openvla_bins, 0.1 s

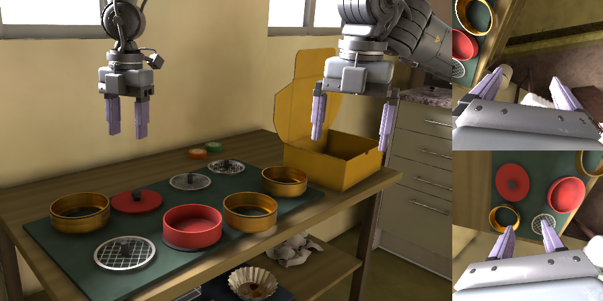R -197 -41 788, -4 95 30, 94 14 -32, 53. L 199 -22 634, -3 94 33, 89 17 -41, 94. Camera 444, 3 -94 -33

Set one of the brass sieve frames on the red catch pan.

120 145 131 127 124 127 100 128 128 128 128 128 128 255
